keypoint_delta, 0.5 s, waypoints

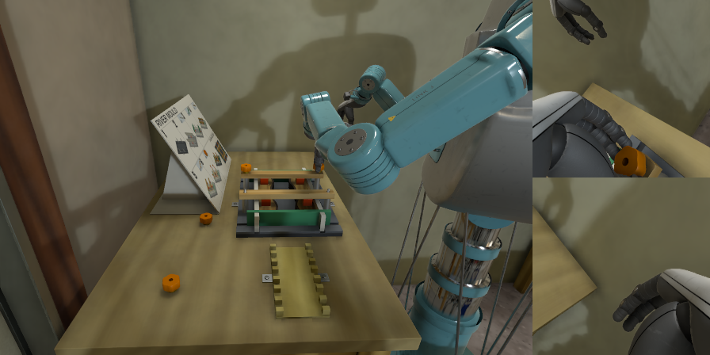R 299 283 1071, 0 100 1, -26 -1 96, 47, tips 15 15 124, 21 78 125, 4 78 126. L 168 329 825, 1 100 0, -25 0 -97, 29, tips 16 -24 125, 21 -69 125, 4 -68 125. Base. Camera 431, 1 41 91, 100 -2 0

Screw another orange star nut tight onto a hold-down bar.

R500500500501500496499500505t499500500i499500500m500500500 L484501543513500482486499519t500509499i500490500m500490500 B500500500
